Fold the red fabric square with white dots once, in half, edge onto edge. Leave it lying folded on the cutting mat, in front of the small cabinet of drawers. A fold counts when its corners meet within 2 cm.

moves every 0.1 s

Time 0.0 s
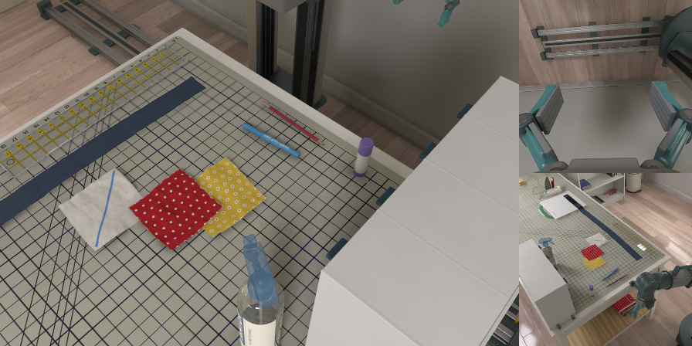C552 R583651473500600500429500570096e570602493

R500500500500500500460
R494501494500500500460
R484502484500500500460
R471504472
R462505463500500500460
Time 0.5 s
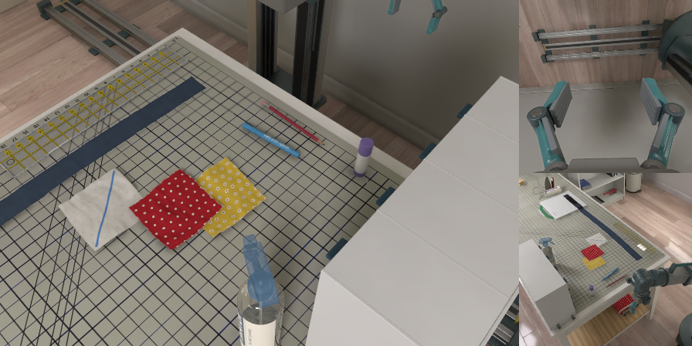C552 R577652467500600500429500570073e566603489

R456505457500500500460
R454505455500500500460
R453505454500500500466
R453506455
R454507455
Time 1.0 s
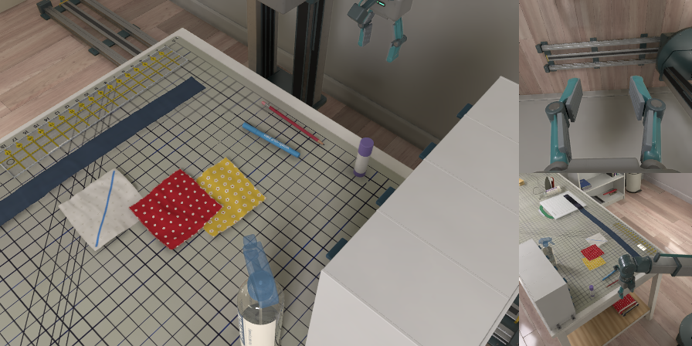C552 R557654448501600501429500570056e549605472

R453507454
R454507454
R453507454
R454507455
R453507455
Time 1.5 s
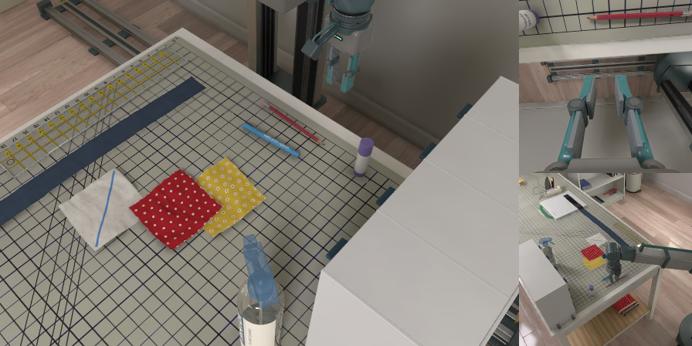C552 R536658428501600501429500570022e532607453

R454507455
R453508455
R454509454
R453509454
R454509455
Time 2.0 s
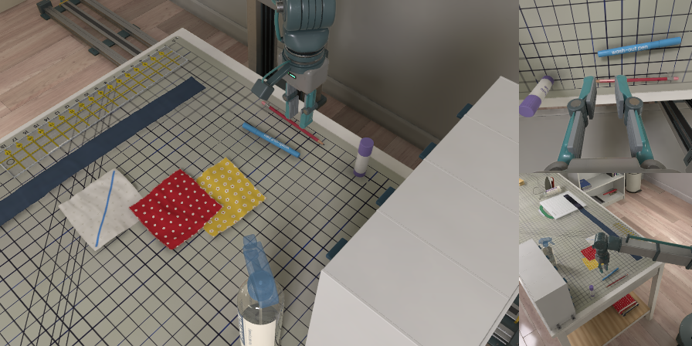C552 R516661409501600501429500570022e515610434

R454509455
R454510455
R454511455
R454512455
R454512455
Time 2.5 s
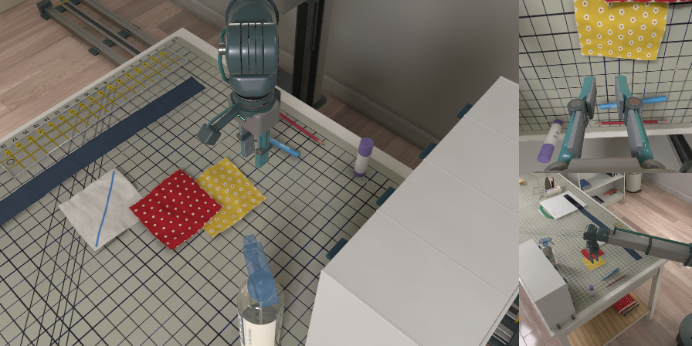C552 R496666389500600501429500570022e497613415

R454514455499501501500
R455516456
R456519457
R457522458
R464525465500500500500
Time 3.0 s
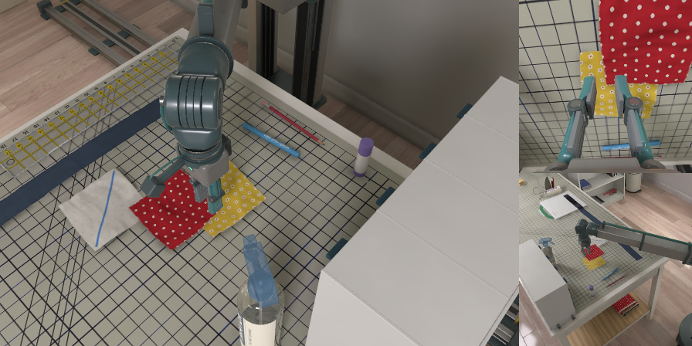C552 R476674370500600500429500571022e480619397

R474526475
R485519486
R494511494
R498504498
hold
hold
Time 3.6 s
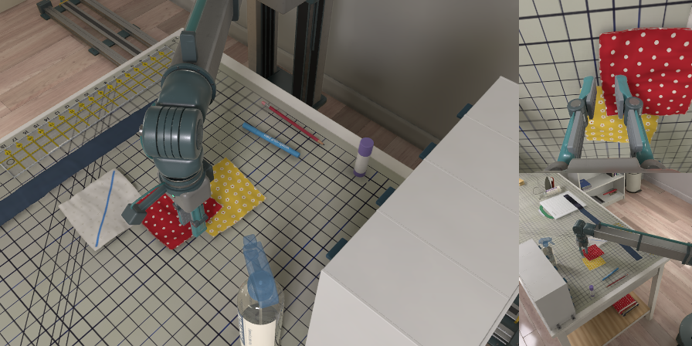C552 R471680365500600500429500571022e473626390

R498505499
R496510498
R495513498
R496512498
R498509499
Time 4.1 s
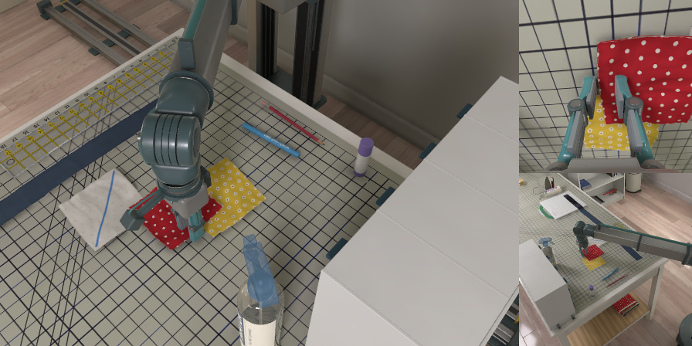C552 R470684365500600500429500571022e472629389

R499507499
hold
hold
R500504500500500500478
hold
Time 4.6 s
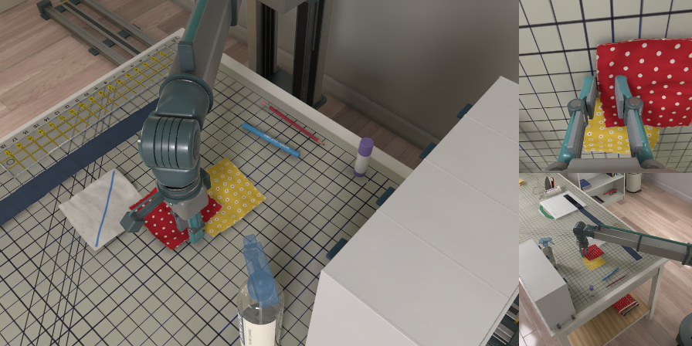C552 R469684365500600500429500571022e472630389

hold
hold
hold
hold
hold
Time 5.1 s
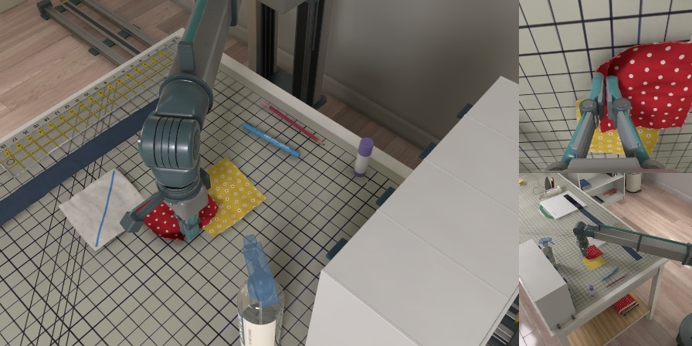C552 R469685365500600500429500571002e472630389

hold
R499493501498500498500
R497482504496500496500
R492473508492500492500
R489469512488500488500
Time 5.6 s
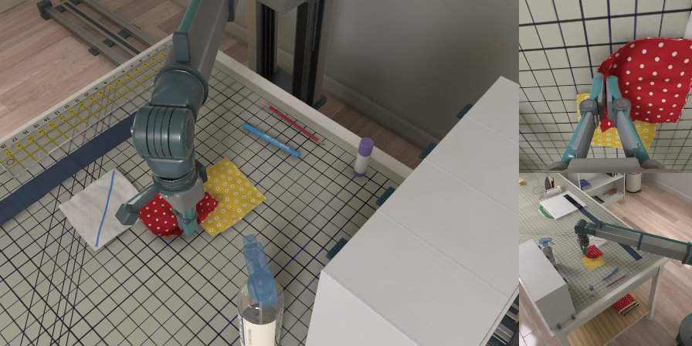C552 R468680366504600496430505571002e469626393

R486472514485500485500
R484476516484500484500
R482481518484500483500
R481487519484500483500
R481494520483501483500
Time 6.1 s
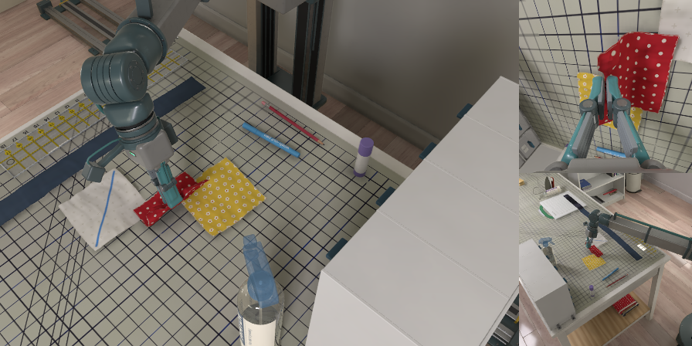C552 R461670373526593474434537566002e452621412

R481500520483501484500
R481507519483501484500
R482513518484500484500
R483520516484500484500
R485524514485500484500
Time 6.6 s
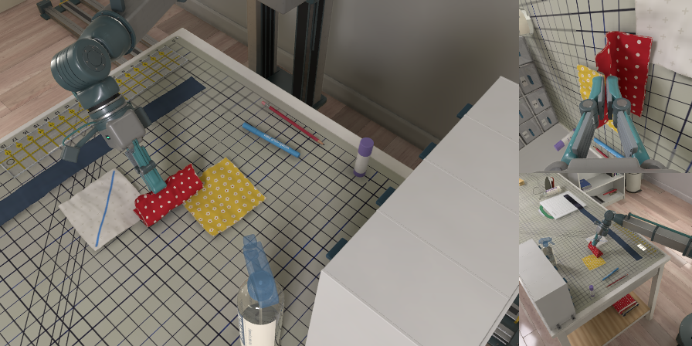C552 R454673381547575452448567553002e435633432

R488525511487500488500
R492523508491500491500
R496516505
hold
hold
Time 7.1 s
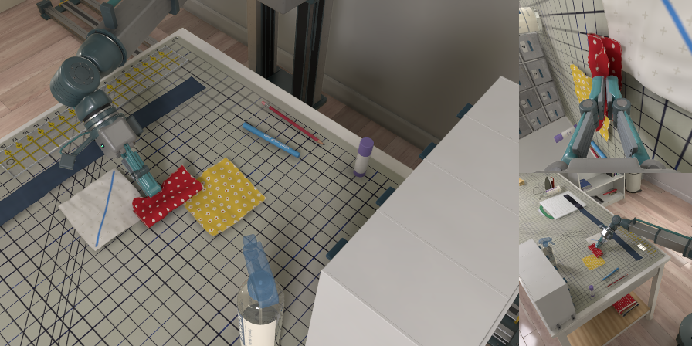C552 R450682384555562444457579544002e428647440

hold
R500500500500500500512
hold
hold
hold
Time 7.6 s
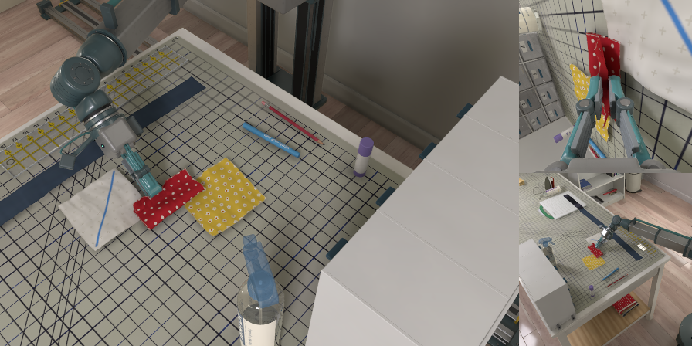C552 R450682385555562444457579544013e428647440

hold
hold
hold
R499499501
R497497502
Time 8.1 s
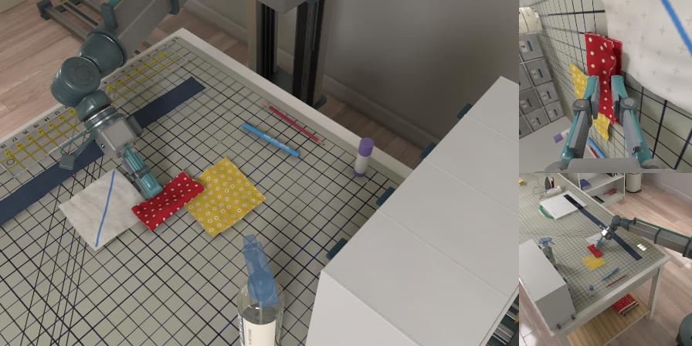C552 R450682385555562444457579544014e428647440

R492491508
R488487512
R489488511
hold
hold
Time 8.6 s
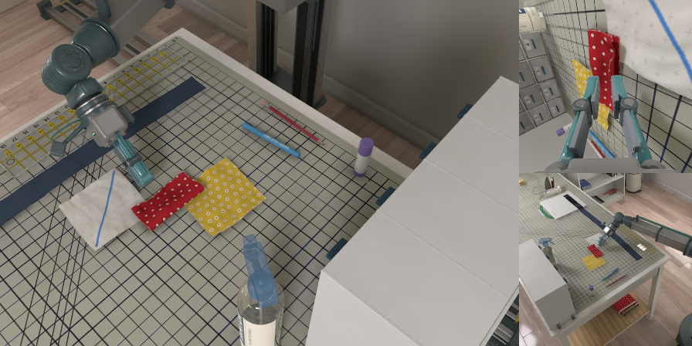C552 R447678388555562444457579544014e425643443

hold
hold
R497488504506500505540
R493475508511500511540
R489461511515500516540
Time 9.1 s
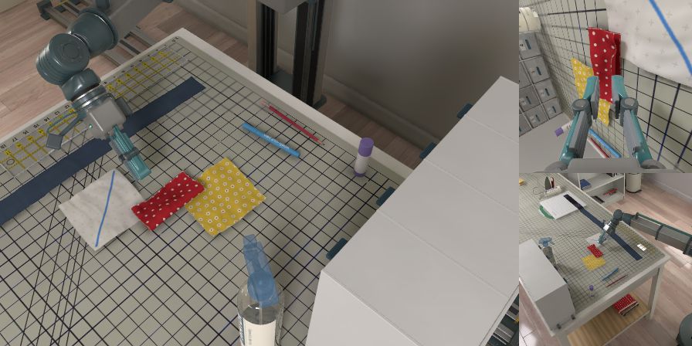C552 R445673390550570449451572550018e426638442

R488457513517500517540
R488461512517500516540
R490469510516500515540
R494481506511500511540
R497491502505500506534
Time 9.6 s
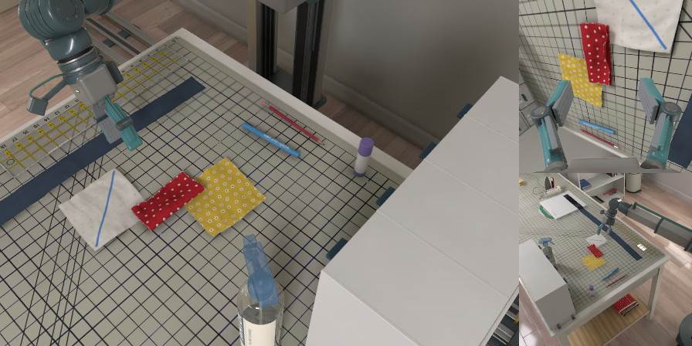C552 R441659394533588466438547563083e431614436

hold
R499500500500500500500
R500500500
hold
hold
hold
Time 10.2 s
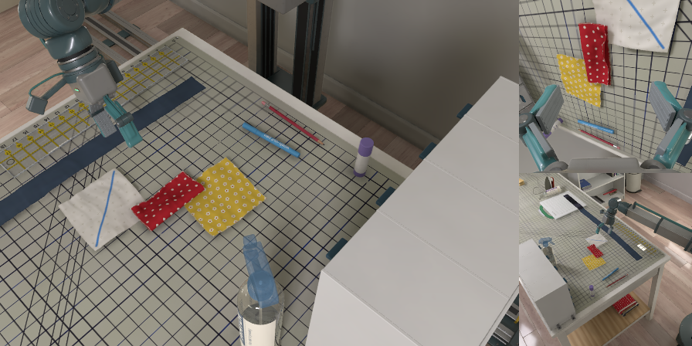C552 R441659394533588466438547563096e431613436

hold
hold
hold
hold
hold
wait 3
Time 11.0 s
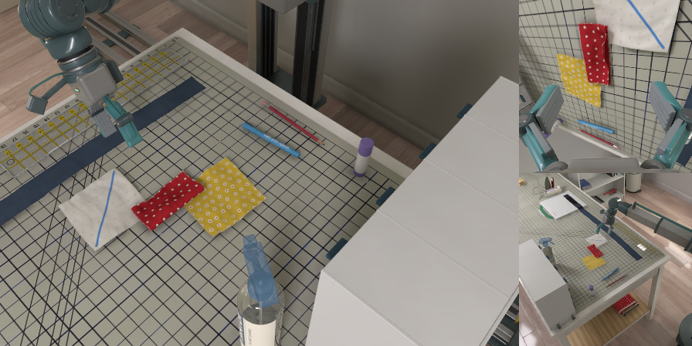C552 R441659394533588466438547563096e431613436

hold
hold
hold
hold
hold
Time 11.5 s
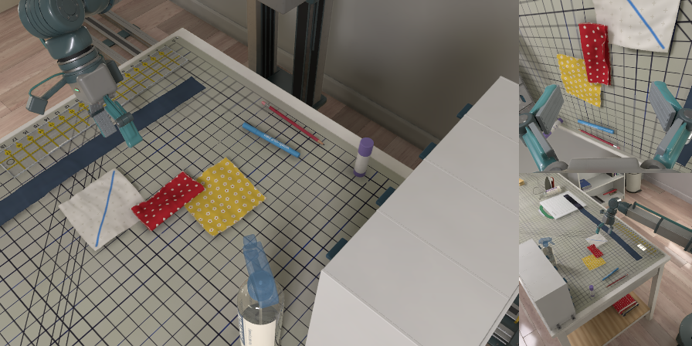C552 R441659394533588466438547563096e431613436

done
